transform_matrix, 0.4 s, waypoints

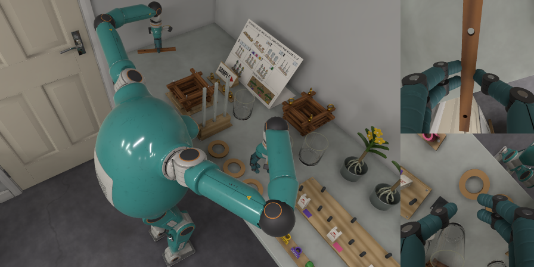R 305 -313 206, -1 -1 -100, -70 71 0, 25, tips 0 -22 146, 12 21 147, -12 20 146. L 350 636 142, -1 1 -100, -41 -91 -1, 12, tips 0 16 145, 12 -13 146, -12 -13 147. Base. Camera -232 -705 1178, 34 53 -78, 85 -53 1
right matrix: -0.713 -0.701 -0.006 0.305 -0.701 0.713 -0.010 -0.313 0.012 -0.003 -1.000 0.206; gripper: 0.025; thumb: 0.000 -0.022 0.146; index: 0.012 0.021 0.147; middle: -0.012 0.020 0.146
left matrix: 0.910 -0.414 -0.009 0.350 -0.414 -0.910 0.014 0.636 -0.014 -0.009 -1.000 0.142; gripper: 0.012; thumb: 0.000 0.016 0.145; index: 0.012 -0.013 0.146; middle: -0.012 -0.013 0.147
base: 0.000 0.000 0.000

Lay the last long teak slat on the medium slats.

right matrix: -0.713 -0.701 -0.006 0.305 -0.701 0.713 -0.010 -0.313 0.011 -0.003 -1.000 0.206; thumb: 0.000 -0.021 0.146; middle: -0.012 0.021 0.146
left matrix: 0.624 -0.782 -0.010 0.345 -0.782 -0.624 0.004 0.502 -0.010 0.005 -1.000 0.147; gripper: 0.000; thumb: 0.000 -0.010 0.131; index: 0.012 0.007 0.136; middle: -0.012 0.007 0.137
